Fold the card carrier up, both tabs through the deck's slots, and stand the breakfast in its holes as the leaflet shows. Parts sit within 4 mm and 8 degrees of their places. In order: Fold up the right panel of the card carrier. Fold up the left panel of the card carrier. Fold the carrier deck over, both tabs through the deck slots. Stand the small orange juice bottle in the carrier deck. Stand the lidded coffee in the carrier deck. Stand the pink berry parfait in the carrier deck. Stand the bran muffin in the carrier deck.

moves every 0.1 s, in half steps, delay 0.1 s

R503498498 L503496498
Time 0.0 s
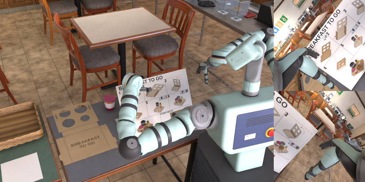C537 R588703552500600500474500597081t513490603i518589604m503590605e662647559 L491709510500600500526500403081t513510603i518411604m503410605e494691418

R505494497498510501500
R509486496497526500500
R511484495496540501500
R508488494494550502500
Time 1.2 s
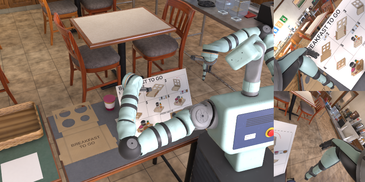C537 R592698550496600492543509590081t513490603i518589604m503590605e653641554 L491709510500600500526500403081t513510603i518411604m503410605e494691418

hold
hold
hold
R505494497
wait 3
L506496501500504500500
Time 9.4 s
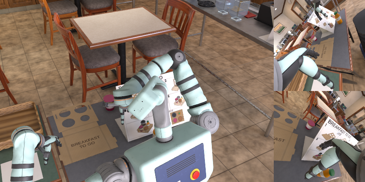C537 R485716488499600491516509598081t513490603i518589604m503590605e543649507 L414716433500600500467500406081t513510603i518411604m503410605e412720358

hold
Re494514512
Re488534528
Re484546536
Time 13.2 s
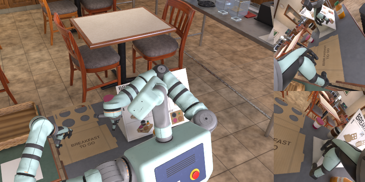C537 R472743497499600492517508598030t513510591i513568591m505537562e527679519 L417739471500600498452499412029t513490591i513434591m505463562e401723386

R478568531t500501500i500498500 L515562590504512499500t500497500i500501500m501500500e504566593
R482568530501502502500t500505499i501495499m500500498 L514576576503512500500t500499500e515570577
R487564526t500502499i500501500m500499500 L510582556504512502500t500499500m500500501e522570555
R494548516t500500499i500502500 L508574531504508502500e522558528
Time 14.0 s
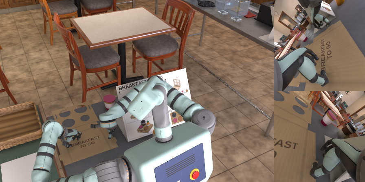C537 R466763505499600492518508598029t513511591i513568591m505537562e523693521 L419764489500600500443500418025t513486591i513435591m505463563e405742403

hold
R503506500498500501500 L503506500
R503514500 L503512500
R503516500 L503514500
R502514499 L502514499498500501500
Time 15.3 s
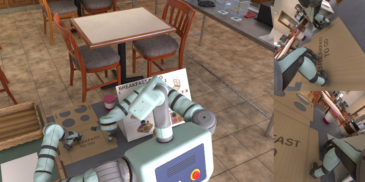C537 R466768505498600491517509598029t513511591i513568591m505537562e522696520 L419768490500600500443500418025t513486590i513435590m505463563e407745403

R488498494i499500502 L502510499
R492500496
Li499499503
Lt500502501
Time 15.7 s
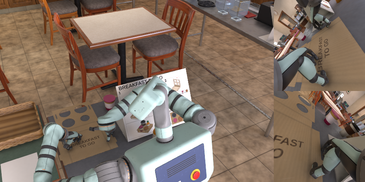C537 R464767504498600491517509598030t513511591i513569592m505537562e521696519 L419768490500600500443500418025t513486590i513435590m505463563e407745403

hold
R497500500i500498500
R497498500 Li499497503
R496494498
R496488498i500497500 Lt501501501
R494482499 Li499496503
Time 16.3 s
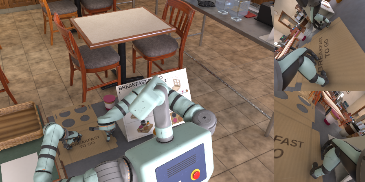C537 R464767504498600491517509598030t513511591i512570593m505537562e521696519 L420768490500600500443500418025t513487590i513436591m505463563e407745403

R492478499 Lt501500501
R489476495i501495499
R485476493i501494498 Li499495503
R483478493
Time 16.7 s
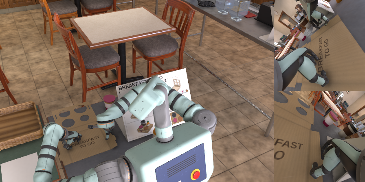C537 R463762503499600491518509598030t513511591i512571593m505537562e521693518 L419768490500600500443500418025t513487591i513436591m505463563e407745403

R483482493i501493498
R485490493i501493498 Li499495503
R500496500i501493499
R516502506i501493499 Li499494502
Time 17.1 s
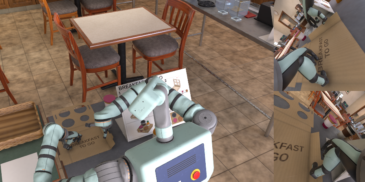C537 R461760503498600491518509598028t513511591i513567590m505537562e520691517 L419768490500600500443500418025t513487591i513435591m505463563e407745403

R527510510i500497500 Li499494503
R531516512i500503501
R521524509500500500500i499504501
R511528505
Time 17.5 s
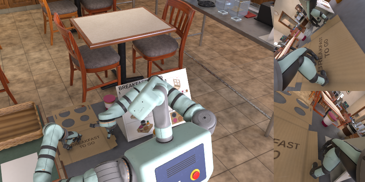C537 R466764505498600491517509598028t513511591i513566591m505537562e523693520 L419768490500600501443501418025t513486591i513435591m505463563e407745403

R497520500i500502500e494526499 Li499494503
R488510494
R484500492
R484492492 Lt501502500
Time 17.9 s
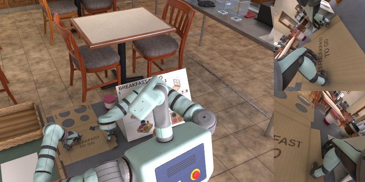C537 R464767504498600491517509598029t513511591i513568591m505537562e521696519 L419768490500600501443501418025t513486590i513435591m505463563e407745403

R484482494
R483476493
R481476491 Li499493503
R480478489
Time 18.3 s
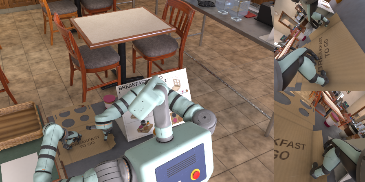C537 R460763502498600491517509598029t513511591i513569591m505537562e519694516 L419768490500600501443501418025t513487590i513435591m505463563e407745403

R475482489i500499500 Lt502502501
R472486488i500498500
R474492487
R475498489 Lt501502500i499492503
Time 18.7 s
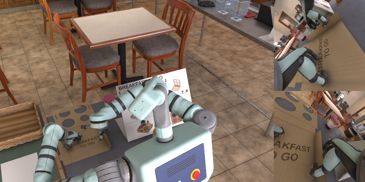C537 R454760499499600491517509598029t513511591i513569592m505537562e515693511 L419768490500600500443500418025t513487590i513435591m505463563e407745403

R477506489i500497500
R480510489
R484514492
R488518494
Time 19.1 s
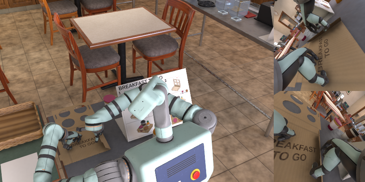C537 R450763497499600491517509598029t513511591i513568592m505537562e511696507 L419768490500600501443501418025t513487590i513435591m505463563e407745403

R492516496
R495514496 Lt502501501
R497508500 Lt503501501
Li499492504
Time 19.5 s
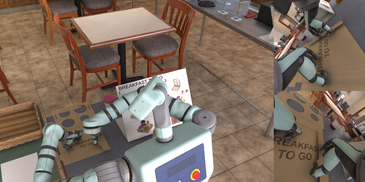C537 R448766496498600491517509598028t513511591i513567592m505537562e510698506 L419768490500600501443501418025t514487590i513435591m505463563e407745403

R503500500 Lt504502501
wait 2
Lt501501500
Ri500501500
hold
Lt500501500i498491503
Ri500501500
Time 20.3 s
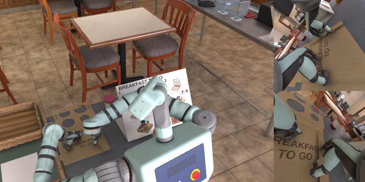C537 R448766496498600491517509598028t513511591i513566591m505537562e510698506 L419768490500600501443501418026t516487590i513435591m505463563e407745403

hold
Ri500502500
hold
hold
R501496502i499501500 Lt501501500
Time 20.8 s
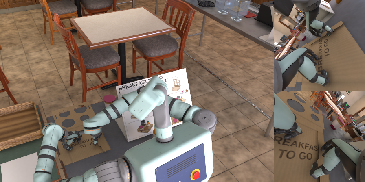C537 R448766496498600491517509598029t513511591i513568591m505537562e510698506 L419768490500600501443501418026t516487590i513434591m505463563e407745403

R505486504
R512474506i499501501
R525470511 Lt502501500
R539472517e529482534
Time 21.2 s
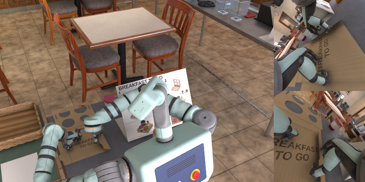C537 R451762498498600491517509598029t513511591i513569592m505537562e512694509 L419768490500600501443501418026t516487590i513434591m505463563e407745403

R544480520e531488537
R541492520i500499500
R525496511
R510498503 Lt501500500
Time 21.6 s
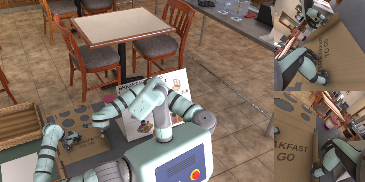C537 R458759501498600491517509598029t513511591i513568592m505537562e518692515 L419768490500600501443501418026t517488590i513435591m505463563e407745403

hold
hold
hold
hold
R500498503
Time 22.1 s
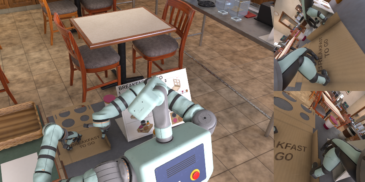C537 R459759501498600491517509598029t513511591i513568592m505537562e518692515 L419768490500600501443501418026t517487590i513434591m505463563e407745403

Li499492503
R501500502
hold
hold
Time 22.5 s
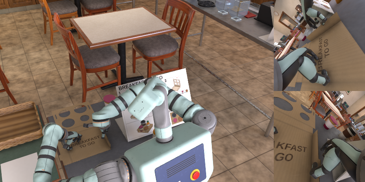C537 R458759501498600491517509598029t513511591i513568592m505537562e518692515 L419768490500600501443501418026t517487590i513434591m505463563e407745403

hold
L511512505t501500500
L516510506
R501498502 L516510506
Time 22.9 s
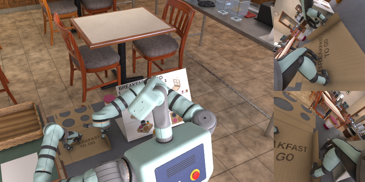C537 R458760501498600491517509598029t513511591i513568592m505537562e518692515 L420768490500600501443501418026t517487590i513434591m505463563e407745403

hold
L508510501
hold
hold
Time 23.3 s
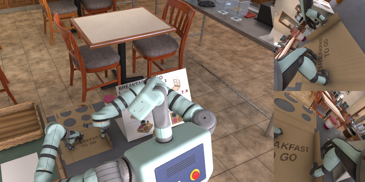C537 R458759502498600491517509598029t513511591i513568592m505537562e518692515 L421768491500600501443501418026t517487590i513434591m505463563e407745404

Lt500499500
R503496500 L504508499498498501500t500502501i499489503
R510480503 L502490499498488501500t499503501i498489503
R513464505 L500470497497474500500i498488503
R506460505500490500500 L499460496497460500500t496501500i499496500
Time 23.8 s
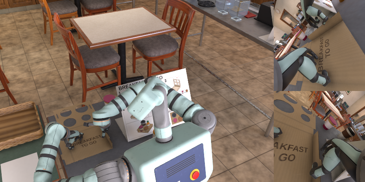C537 R459756502498600491517509598029t513511591i513568592m505537562e520689516 L421765491501600500451500413033t516489591i512424594m505463563e406743402

R497464500501478502500 L497460492496450501500i501506498e491476487
R489484498503466500500 L492464489497448500500i501508497
R484504499504454502500 L487468485497446500500i501507498
R486516498502450503500e514520520 L483474480497446500500
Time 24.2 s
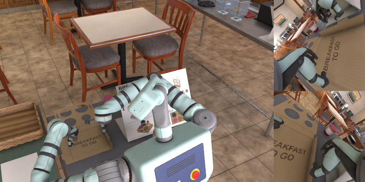C537 R457752502500600493492507599029t513511591i513568592m505537562e522686517 L419758488501600498489498401030t513489591i513431592m505463563e403736398

R488516496502450503500e516526523 L482478478497446500500
R489516495504448502500 L481482477496446501500
R491516494504448502500 L478486476496446501500
R489514495502450503500 L477492475497446500500
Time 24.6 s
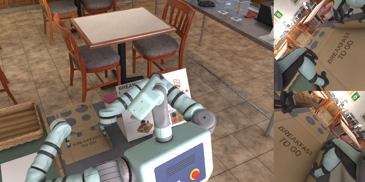C537 R454756502501600495458505591029t513511591i513568592m505537562e524689520 L415754484502600496525496403029t513489591i513432592m505463563e401730394

R489512495502448503500 L476498473496446498500e496480491
R489512495502448503500 L480508475496446498500
R490514497501450502500 L482514478497446500500
R493514497502450503500 L486522483496446501500
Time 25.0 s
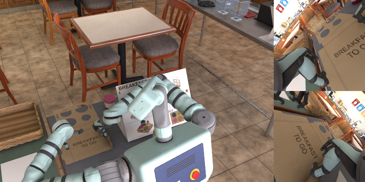C537 R451760501501600498423502564029t513511591i513568592m505537562e530694526 L409756478506600496566493425029t513489591i513432592m505463563e400723391

R496516498502450503500 L492528489496448501500
R499516498501458502500 L497530492497460500500
R500516500501470502500 L499528496497474500500
R502508499501484502500 L500516497498486501500
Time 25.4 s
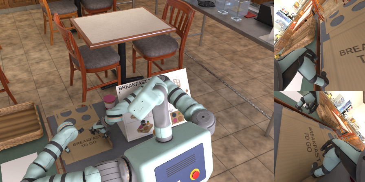C537 R450764501500600500407500537029t513511591i513568592m505537562e533698529 L407763476508600495586491449029t513489591i513432592m505463563e400724395

hold
hold
hold
R503498500
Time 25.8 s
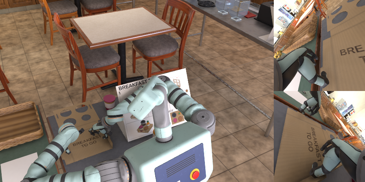C537 R450764500500600500406500534029t513511591i513568592m505537562e534699529 L407764476507600495587491451029t513489591i513432592m505463563e400724396

R503500500 L503500500
R502506499 L503508498502500499500
R503514498 L502516496
R505518497 L503518498
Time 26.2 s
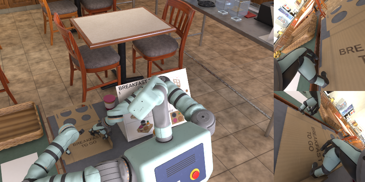C537 R450766500500600500406500535029t513511591i513568592m505537562e534700529 L407766476508600496587491451029t513489591i513432592m505463563e400726395

R503518498 L504514499
R503510498 L502506499
R504508499499502498500
hold
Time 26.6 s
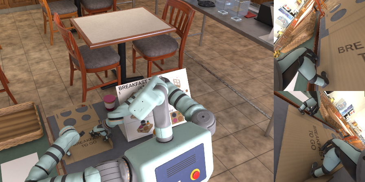C537 R450768500500600500406500535029t513511590i513568591m505537562e533701529 L408768476507600496587492451029t513489591i513432591m505463563e401727395

Ri500499500
L504502499
L508500501
R503510500i500499501 L512498504i500501502
Rt500499500 L515498507
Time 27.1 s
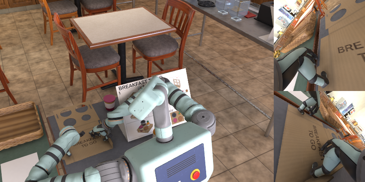C537 R450768500500600500407500535029t513511590i513568591m505537562e533701529 L408768476507600496587492451029t513489591i513432591m505463563e401727396

L515498507
L511498505
hold
L507500503
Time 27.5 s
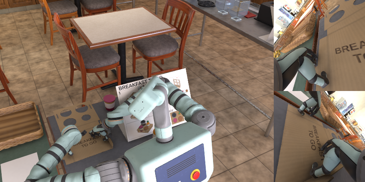C537 R450768500500600500407500536029t513511590i513568591m505537562e533701529 L410767476507600496587492451030t513489591i513431592m505463563e400727397

hold
Li500503500
Ri500499502 L507496503
L507494503i501503500
L508488504i501504500
R503512498 L508482504i501505499
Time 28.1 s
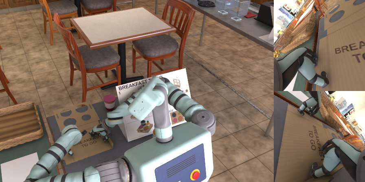C537 R450768500500600500407500536029t513511590i513567591m505537562e533701529 L410767477507600496587492452030t513489591i512430593m505463563e400727397

L511478505
Ri500500501 L513476505i501506498e499500513
L517476507i501507498
Ri500501501 L520478511
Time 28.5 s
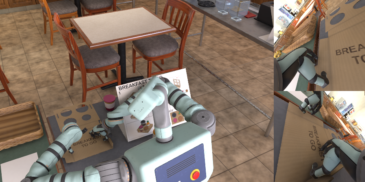C537 R450768500500600500407500536029t512510590i513567591m505537562e533701529 L411763477507600496587492452031t513489591i512429592m505463563e400725399

Rt501501500 L520484511i502509498
L517490507i502509498
Ri500501502 L503496500
L485500493
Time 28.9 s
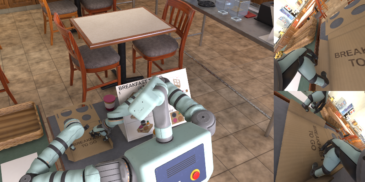C537 R450768500500600500407500536029t512511590i513568591m505537562e533701529 L414760478507600496587492451029t513489591i513433591m505463563e400724401

L476510487
L475516486
L480524489i499497501
L492528496i499495502
